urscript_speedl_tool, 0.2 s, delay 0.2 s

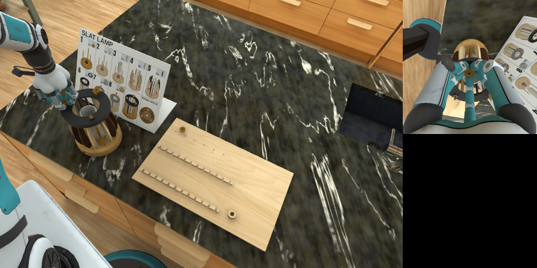R -416 723 592, 0 100 0, 85 0 52, 19, tips 0 -17 147, 15 -5 147, 11 12 147, -11 15 146, -17 -8 147. Base. Camera 954, 6 83 55, 100 -7 0

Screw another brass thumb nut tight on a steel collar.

speedl(in_tool([0.002, -0.001, 0.000, 0.03, 0.00, 1.97]), a=5)
rq_move(249)
set_thumb([0.000, 0.000, 0.000])
set_index([0.000, 0.000, 0.000])
set_middle([0.000, 0.000, 0.000])
set_ring([0.000, 0.000, 0.000])
set_little([0.000, 0.000, 0.000])
set_base([0.000, 0.000, 0.00])
